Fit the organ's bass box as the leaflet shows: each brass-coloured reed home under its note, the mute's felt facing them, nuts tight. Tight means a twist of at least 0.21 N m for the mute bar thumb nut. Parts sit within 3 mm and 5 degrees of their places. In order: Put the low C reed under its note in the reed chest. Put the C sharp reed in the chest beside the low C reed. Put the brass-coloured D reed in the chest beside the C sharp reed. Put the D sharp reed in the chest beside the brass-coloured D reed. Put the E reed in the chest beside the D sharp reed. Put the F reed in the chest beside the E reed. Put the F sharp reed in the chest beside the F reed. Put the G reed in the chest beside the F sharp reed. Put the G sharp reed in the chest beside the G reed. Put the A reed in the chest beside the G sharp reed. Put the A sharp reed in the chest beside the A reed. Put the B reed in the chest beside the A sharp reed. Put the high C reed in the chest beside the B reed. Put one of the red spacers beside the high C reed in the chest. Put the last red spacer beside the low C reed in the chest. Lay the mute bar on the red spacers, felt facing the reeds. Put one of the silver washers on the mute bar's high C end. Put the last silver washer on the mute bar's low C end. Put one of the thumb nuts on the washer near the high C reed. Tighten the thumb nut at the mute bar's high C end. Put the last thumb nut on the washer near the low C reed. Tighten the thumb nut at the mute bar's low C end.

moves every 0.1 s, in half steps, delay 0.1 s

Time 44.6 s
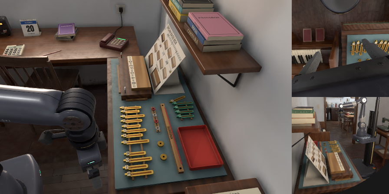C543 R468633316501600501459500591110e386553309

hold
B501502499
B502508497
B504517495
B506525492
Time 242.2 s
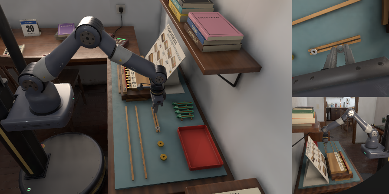C543 R518687430500600500485500599021e446584429

R451434539
R436458549
R426480556
R423494560
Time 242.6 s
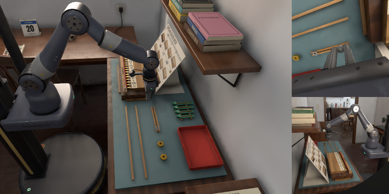C543 R505678440500600500485500599021e435573433

R422498560
R422500560
R424500557
R428500555
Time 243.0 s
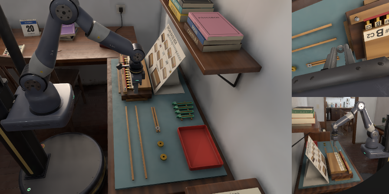C543 R488678453500600500485500599021e424567439

R433502551
R451504537
R469506524
R485506511
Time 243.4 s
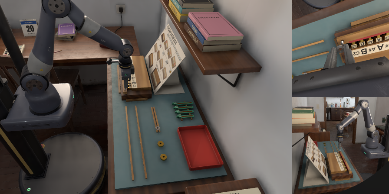C543 R477679462500600500485500599021e418564442

R494502502
hold
hold
hold
R499504498
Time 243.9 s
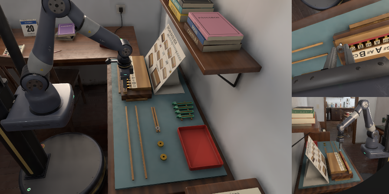C543 R477679463499600500485500599021e418564442

R499508498
R499508498
R499506498
R499506498
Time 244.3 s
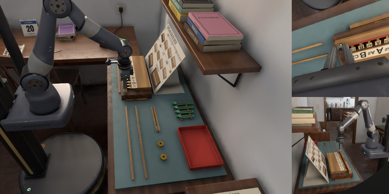C543 R477681462499600500485500599021e419565442

R499506498
R499506498
R499508498
R498510501
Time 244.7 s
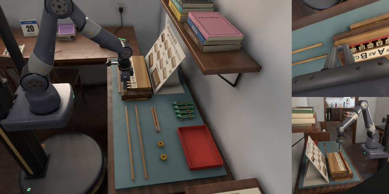C543 R477683462499600500485500599021e420565443

R498510501
R499508498
R499508498
R499510498
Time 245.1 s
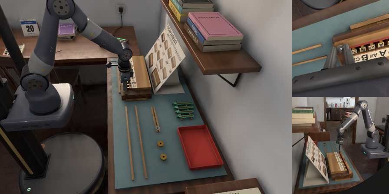C543 R477685462499600500485500599021e422566443

R497510499
hold
hold
hold
R499498498499500498510
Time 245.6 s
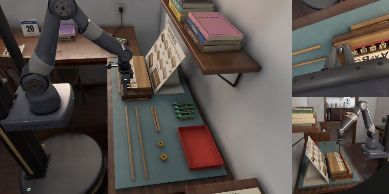C543 R477687462499600500485500599021e423567443

R499498498499500498508
hold
hold
R499488498
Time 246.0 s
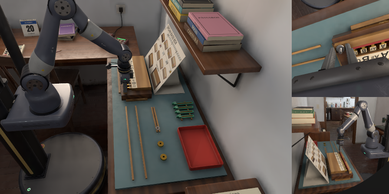C543 R477687462500600500485500599029e422566443

R499466498
R511458484
R531464460
R549476437501500502505
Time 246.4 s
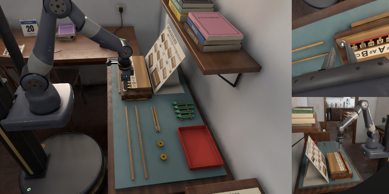C543 R480679459500600500485500599029e420564441

R559490426
R563498420
R563500420
R563500420
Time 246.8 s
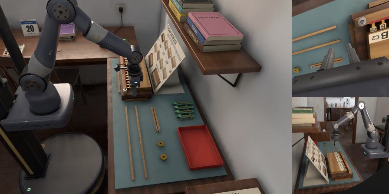C543 R494678442499600500485499599034e428568434

R562500423499502498500
R560502423
R562504421
R562510421
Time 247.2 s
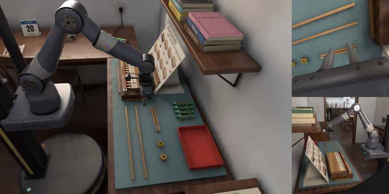C543 R508678424500600500486500599034e437575426

R560518423
R557530430499500498505
R548542440
R534548457
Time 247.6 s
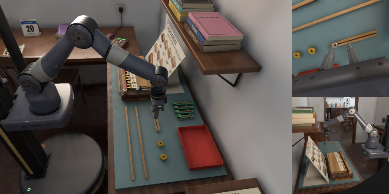C543 R521685409500600500486500599039e447586419

R516544478
R504528494
R499510498
R497502499500500500500
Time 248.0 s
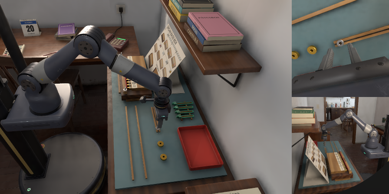C543 R523692406500600500486500599039e451591417

hold
hold
R498516501500500500492
R498534501
R497538499
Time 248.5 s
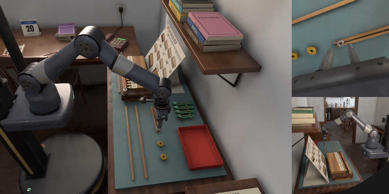C543 R523695406500600500485500599031e452593417

R497530499
R496518500
R498508501
hold
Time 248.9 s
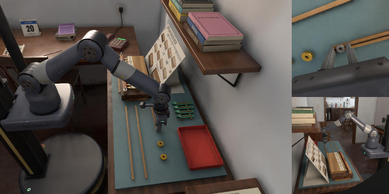C543 R523700406500600500486500599031e453595416

hold
R497500499
R497500499500500500469
hold
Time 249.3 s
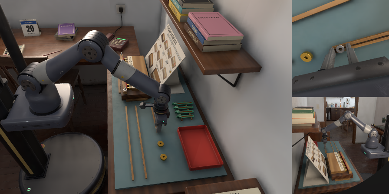C543 R523701406500600500486500599030e454595416

hold
hold
hold
hold
R498472501
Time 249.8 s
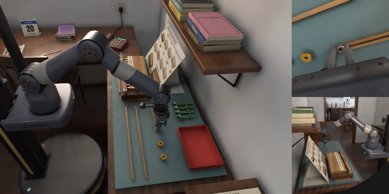C543 R523701406500600500486500599021e454595416

R497444503
R494420511
R489410524
R479418551
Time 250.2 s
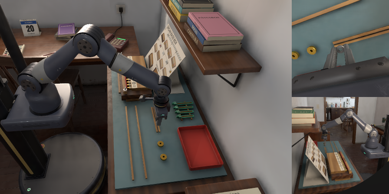C543 R522685409500600500486500599021e448587419

R467440575
R461468591
R460488598
R459498601
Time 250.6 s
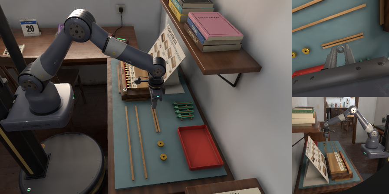C543 R514677428500600500486500599021e440578428

R457498602
R458498599
R459500601
R459500601
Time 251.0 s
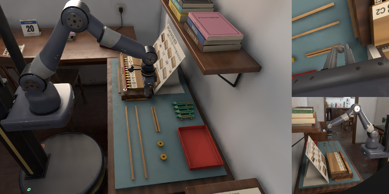C543 R505677450500600500486500599021e435574438

R459500601
R458498599
R459498601
R458498599
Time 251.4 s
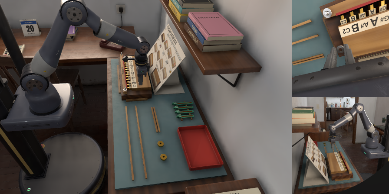C543 R496677473500600500486500599021e430573448

R458500599
R458500599501500497500
R459500601
R461498600
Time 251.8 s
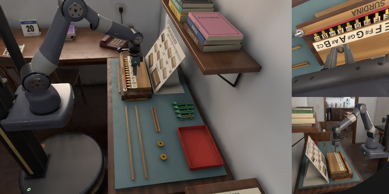C543 R487678496501600500486500599021e426573458

R460498598
R458498599
R460498598
R459500601
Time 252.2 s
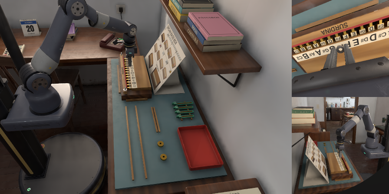C543 R478678518501600500486500599021e423577469

R458500599
R459500601
R460498598
R461500596
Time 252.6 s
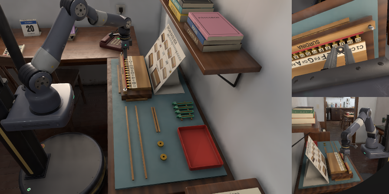C543 R469678541500600500486500599021e421584481

R464502588
R471508565
R483512540
R492508517
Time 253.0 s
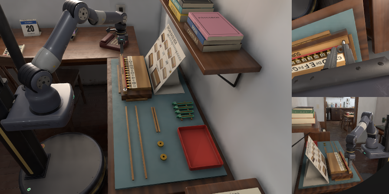C543 R463680556500600500485500599021e419591490

R497502503
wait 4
R498498496
hold
hold
hold
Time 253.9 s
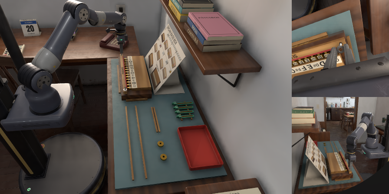C543 R462680556500600500485500599021e419591490

R499500498
R498504496
R497506497
R497506499
R499506498
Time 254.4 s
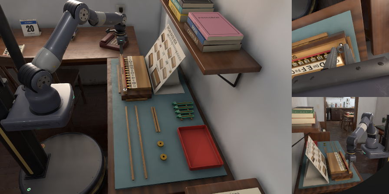C543 R462682556500600500485500599021e419592490

R499504498
R501506497
R499506498
R499508498
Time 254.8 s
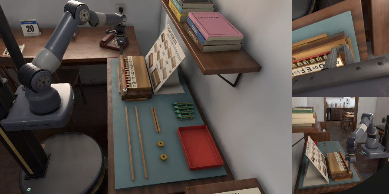C543 R462683556500600500485500599021e419592491

R499510498
R499510498
R501508497
R501508497
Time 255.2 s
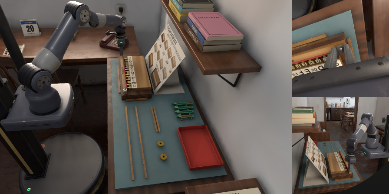C543 R462686556500600500485500599021e419593491

R501510497
R499508498
hold
R499498498
hold
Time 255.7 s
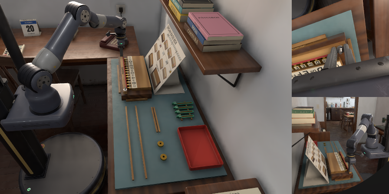C543 R462687556500600500485500599021e420594491

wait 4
R501498497500500500510
R501498497500500500508
hold
hold
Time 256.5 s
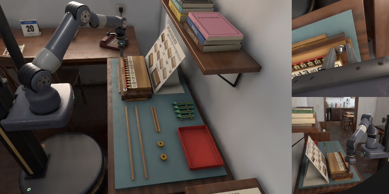C543 R462687556500600500486500599029e420594491

R497490499
R497468499
R504454483
R517462449
R528476418500500500505
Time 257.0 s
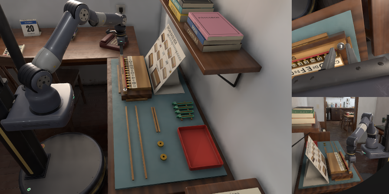C543 R463680554500600500485500599029e419589487

R532490403
R534496398
R534498398
R536498397
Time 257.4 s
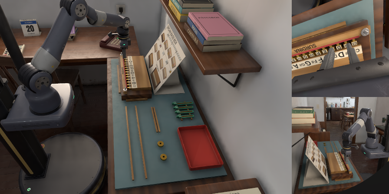C543 R471679533500600501485499599034e421579475

R535498400
R533498401
R533498401
R534498398
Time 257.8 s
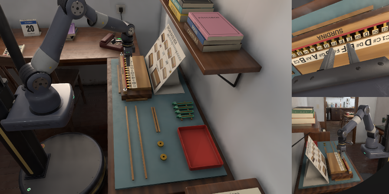C543 R479679511500600501485499599034e424574464

R535498400
R536498397498500501500
R534498398
R534498398
